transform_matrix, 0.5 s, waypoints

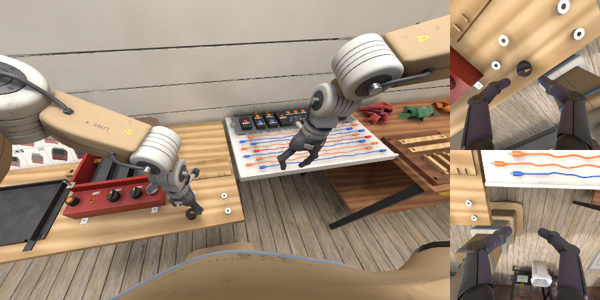R 327 -273 1048, -1 1 -100, -1 -100 -1, 45, tips 0 -31 146, 0 30 146. L 288 86 927, -1 0 -100, -59 -81 0, 51, tips 0 34 146, 0 -33 146. Base. Camera 93 -14 1456, 63 -10 -77, -15 -99 0
right matrix: 1.000 -0.009 -0.005 0.327 -0.009 -1.000 0.006 -0.273 -0.005 -0.006 -1.000 1.048; gripper: 0.045; thumb: 0.000 -0.031 0.146; index: 0.000 0.030 0.146
left matrix: 0.809 -0.588 -0.006 0.288 -0.588 -0.809 0.004 0.086 -0.007 0.000 -1.000 0.927; gripper: 0.051; thumb: 0.000 0.034 0.146; index: 0.000 -0.033 0.146
base: 0.000 0.000 0.000

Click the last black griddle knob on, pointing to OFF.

right matrix: 1.000 -0.009 -0.006 0.327 -0.009 -1.000 0.005 -0.272 -0.006 -0.005 -1.000 1.049; index: 0.000 0.030 0.147
left matrix: 0.772 -0.636 0.003 0.289 -0.636 -0.772 0.004 0.088 0.000 -0.005 -1.000 0.858; index: 0.000 -0.034 0.146
